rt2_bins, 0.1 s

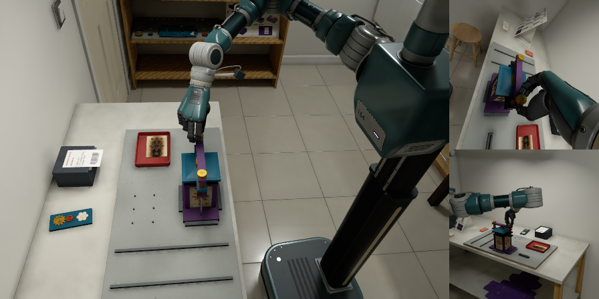R 497 -168 235, -2 0 -100, 47 88 -1, 26, tips 15 27 124, 24 68 126, 6 68 126, -10 40 66, -22 39 59. Base. Camera 609 552 916, -18 -68 -71, -98 20 6

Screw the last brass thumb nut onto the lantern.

0 128 128 128 129 127 165 186 128 128 128 128 128 128 128 128 128 128 128 128 128 128 128 128 128 128
